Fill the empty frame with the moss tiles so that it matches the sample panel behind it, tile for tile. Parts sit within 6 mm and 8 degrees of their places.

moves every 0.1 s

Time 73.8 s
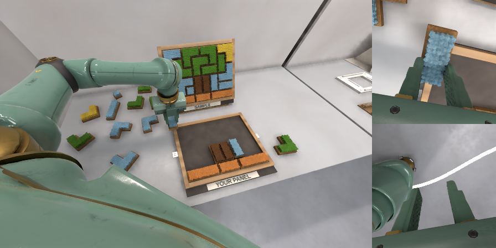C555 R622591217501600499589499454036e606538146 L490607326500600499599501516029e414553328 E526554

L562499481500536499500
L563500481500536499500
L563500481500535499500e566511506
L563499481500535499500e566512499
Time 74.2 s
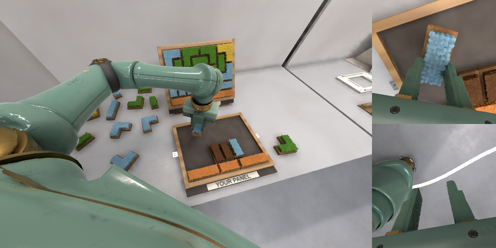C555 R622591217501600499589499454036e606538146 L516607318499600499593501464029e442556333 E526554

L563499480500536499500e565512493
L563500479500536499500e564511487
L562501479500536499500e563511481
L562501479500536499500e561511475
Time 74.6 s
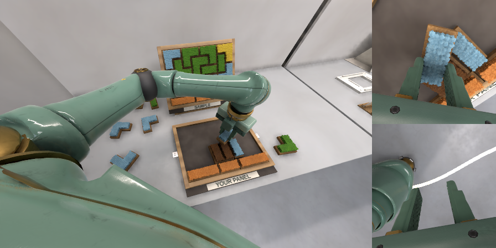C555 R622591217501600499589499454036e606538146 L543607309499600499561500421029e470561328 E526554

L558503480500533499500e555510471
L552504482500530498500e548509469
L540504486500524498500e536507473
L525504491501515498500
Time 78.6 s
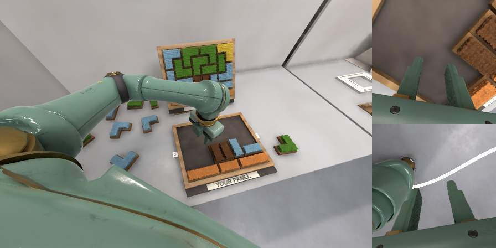C555 R622591216500600500589499454036e606538145 L514611309501600500564499423032e448565330 E526554

L433500510499483502500e431492496
L433500510499482502500e430491490
L434500509499482501500e430489483
L433500510499482501500e428486475
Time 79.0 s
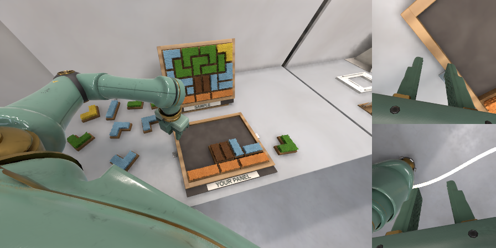C555 R622591216500600500589499454036e606538145 L486611313501600499581499442032e418561327 E526554

L434499510500483501500
L433500510500482501500
L433500510500482501500
L434500510500483501500
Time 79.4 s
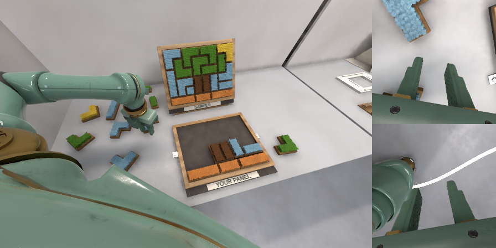C555 R622591217501600500589499454036e606538146 L458611318501600499594499465032e389551311 E526554

L435501510500483501500
L434502510500482500500
L437504509500483500500
L445506508500486501500
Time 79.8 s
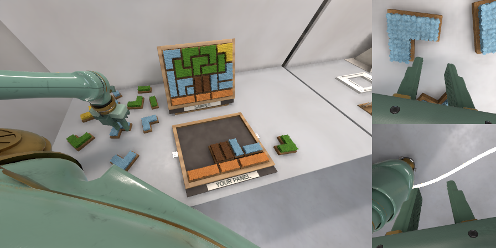C555 R622591217501600500589499454036e606538146 L432613323501600499599499489032e374534290 E526554

L458507506500489501500
L472506504500492500500
L485504502500496500500
L494501501
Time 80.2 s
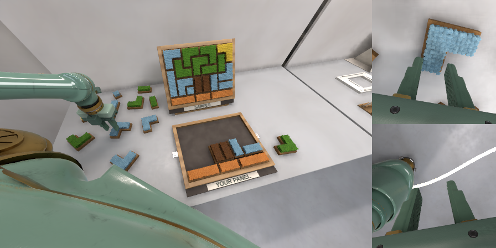C555 R622591217501600500589499454036e606538146 L422615324501600499600499499032e372528283 E526554

hold
hold
hold
L500503500500500500518
L500506500
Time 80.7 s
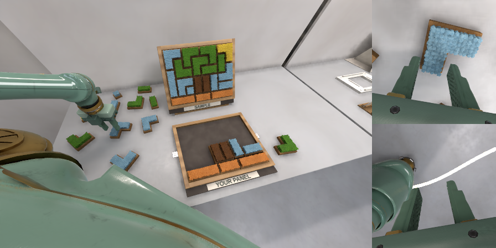C555 R622591217501600500589499454036e606538146 L421616325501600499600499499050e372528283 E526554

L500509500
L500510500
L500510499
L501508500
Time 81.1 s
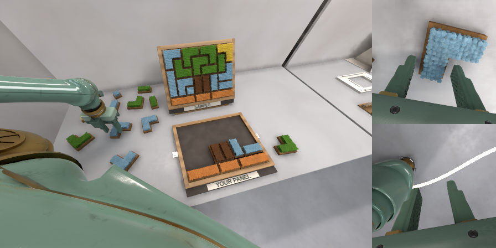C555 R622591217501600500589499454036e606538146 L422620325501600499600499499050e372529285 E526554

hold
hold
L499500499
hold
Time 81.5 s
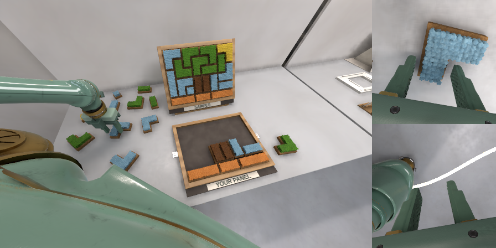C555 R622591217501600500589499454036e606538146 L422621325501600499600499499050e372530285 E526554

L500500500500500500460
L500499500500500500460
L500499500500500500460
L500500500500500500490
L500499500500500500490
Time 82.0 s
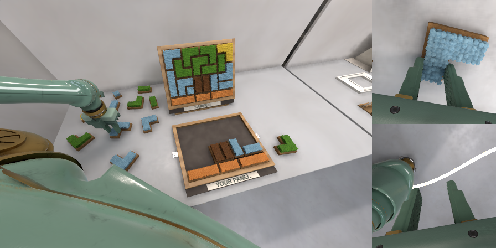C555 R622591217501600500589499454036e606538146 L422621325501600499600499499029e372530285 E526554

L500492500500500500490
L500483500e498497493
L501475499e498495491
L504471499500502500500e498495491
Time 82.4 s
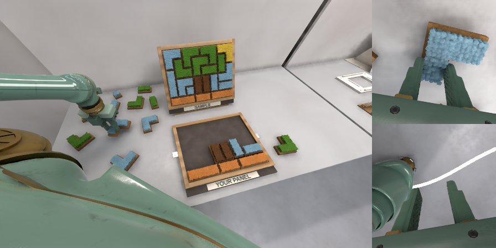C555 R622591217501600500589499454036e606538146 L422616325501600499600499499029e371529282 E526554

L515477499500508500500
L528485500500516500500
L543493500500525500500
L555498499500531500500
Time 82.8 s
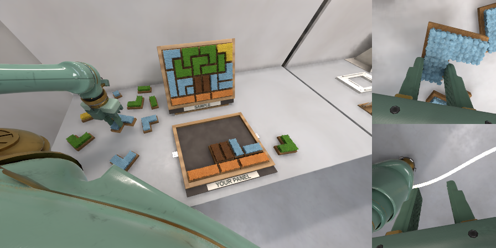C555 R622591217501600500589499454036e606538146 L433607324500600499597499477029e373532288 E526554

L563500499500535500500
L565500499500537500500
L567499499500538499500e548542553
L567500499500537499500e555534549
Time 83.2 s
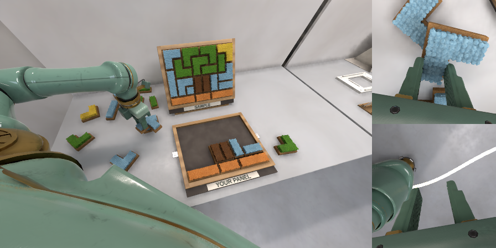C555 R622591216501600499589499454036e606538146 L456607323500600499576500435029e389550310 E526554

L567500499500538500500
L567500499500538500500
L567499499500538499500
L566499498500538499500
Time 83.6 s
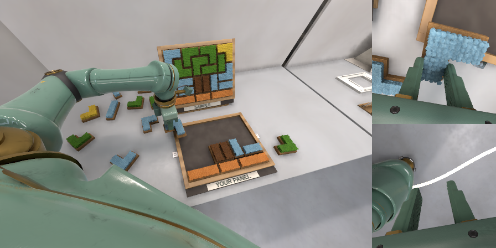C555 R622591217501600499589499454036e606538146 L488607323499600499523499403029e416561326 E526554

L567500498500538499500e569516514
L567500498500537499500e568516507
L566500498500537499500e567514500
L567499499501538498500e567513494
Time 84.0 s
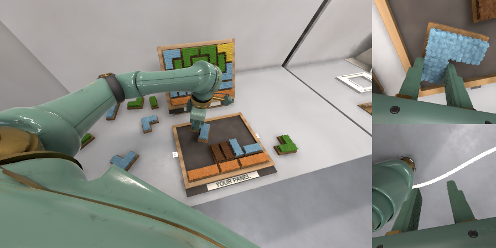C555 R622591217501600499589499454036e606538146 L516607322498600499468498405029e446566330 E526554

L567499499501537498500e566512487
L566501499500537498500
L567501500500538498500
L565502500501537498500
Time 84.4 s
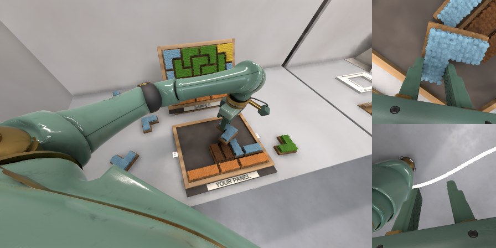C555 R622591217501600499589499454036e606538146 L545607321499600499422498437029e475570322 E526554

L559504499501533498500
L549505499501528498500
L535505500501520499500
L521504501501512499500
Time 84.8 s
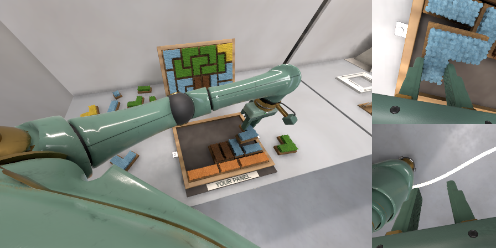C555 R622591217501600499589499454036e606538146 L565608320499600499404499472029e496567309 E526554

L509502501
hold
hold
hold
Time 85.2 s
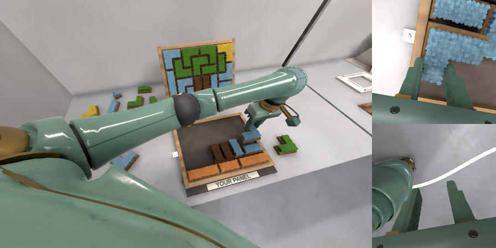C555 R622591217501600500589499454036e606538146 L569609320500600500402500478029e498566307 E526554

L499504501
L498509501
L499513501
L499514501
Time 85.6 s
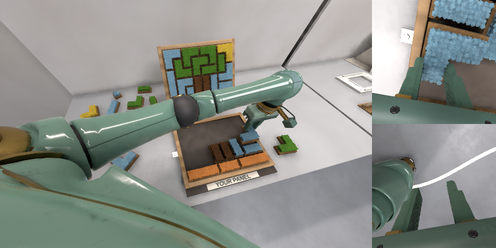C555 R622591217501600500589499454036e606538146 L568612321500600500402500478029e498567307 E526554

L500513500
L500511499
L501509497
L502506497
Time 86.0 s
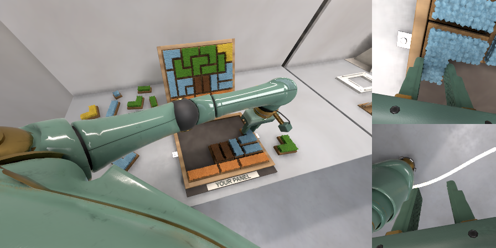C555 R622591217501600500589499454036e606538146 L569618320500600500402500478029e498569305 E526554

L502503497
hold
L500501499
hold
hold
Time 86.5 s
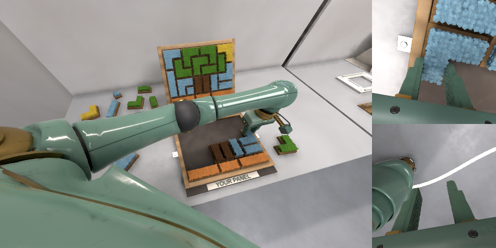C555 R622591217501600500589499454036e606538146 L569618320500600500402500478029e498569305 E526554

L500500500
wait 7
L500500500500500500515
L500500500500500500507
hold
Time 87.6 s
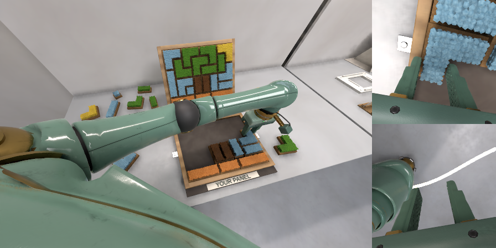C555 R622591217501600500589499454036e606538146 L569618320500600500402500478036e499569305 E526554

hold
L499497499
L499491499
L499485500
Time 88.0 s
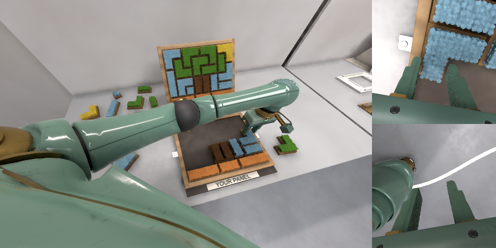C555 R622591217501600500589499454036e606538146 L569616320500600500402500478036e498569305 E526554

L499483500
L495485501
L485491503
L472497505500499500500
